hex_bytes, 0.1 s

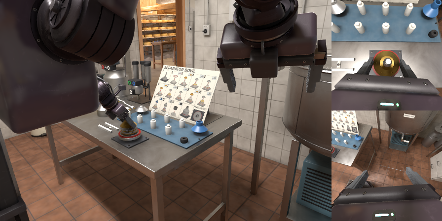R 169 96 379, 36 73 58, 89 -8 -45, 110. L -189 405 975, 42 84 35, 64 0 -76, 75. Base. Camera 1250, -1 34 94, 100 4 0

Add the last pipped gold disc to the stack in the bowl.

8008008008008008000008008008008008008002EC800800800
